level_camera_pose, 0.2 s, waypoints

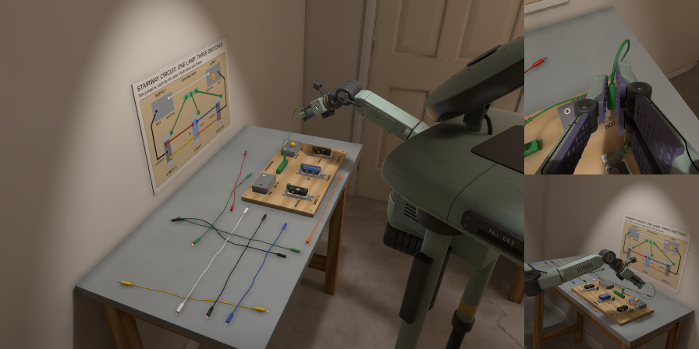R 146 649 1443, -53 58 62, 76 0 65, 7. Base. Camera 823, -1 54 84, 100 2 0
R537662611447558562576500565007 B500500500

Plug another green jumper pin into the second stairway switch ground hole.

R543672610436550558568500574000
